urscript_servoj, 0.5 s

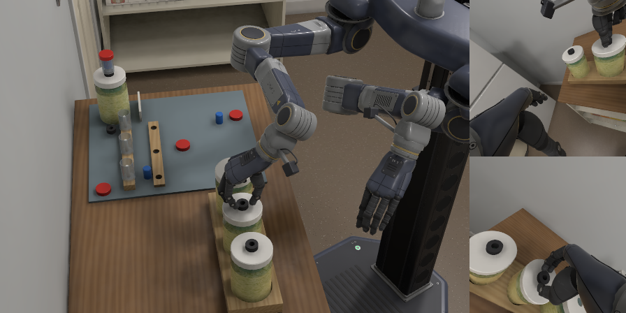R joints -2 97 -90 69 60 -95 94, 569 36 1048, 1 0 -100, 91 -42 0, 27, tips 16 24 124, 24 63 125, 6 69 126, -10 43 57, -22 42 51. L joints -59 81 56 137 -78 -98 -51, 355 239 1083, 0 0 -100, -94 -34 0, 96, tips 15 12 123, 21 -106 124, 4 -106 125, -13 -107 122, -28 -104 102. Torso joints 587. Base. Camera 1152 930 2158, -39 -63 -67, -84 54 0
servoj([-0.0306, 1.7016, -1.5792, 1.2126, 1.0450, -1.6639, 1.6380]) # right
rq_move(184) # right
set_thumb([0.016, 0.024, 0.124]) # right
set_index([0.024, 0.063, 0.125]) # right
set_middle([0.006, 0.069, 0.126]) # right
set_ring([-0.010, 0.043, 0.057]) # right
set_little([-0.022, 0.042, 0.051]) # right
servoj([-1.0265, 1.4185, 0.9716, 2.3949, -1.3689, -1.7114, -0.8822]) # left
rq_move(0) # left
set_thumb([0.015, 0.012, 0.123]) # left
set_index([0.021, -0.106, 0.124]) # left
set_middle([0.004, -0.106, 0.125]) # left
set_ring([-0.013, -0.107, 0.122]) # left
set_little([-0.028, -0.104, 0.102]) # left
set_torso([0.587])
set_base([0.000, 0.000, 0.0000])

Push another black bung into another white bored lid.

servoj([-0.0294, 1.6986, -1.5807, 1.2146, 1.0448, -1.6625, 1.6392]) # right
rq_move(183) # right
set_thumb([0.015, 0.027, 0.125]) # right
set_index([0.024, 0.069, 0.126]) # right
set_middle([0.006, 0.066, 0.126]) # right
set_ring([-0.010, 0.040, 0.066]) # right
set_little([-0.021, 0.039, 0.059]) # right
set_base([0.000, 0.000, -0.0003])
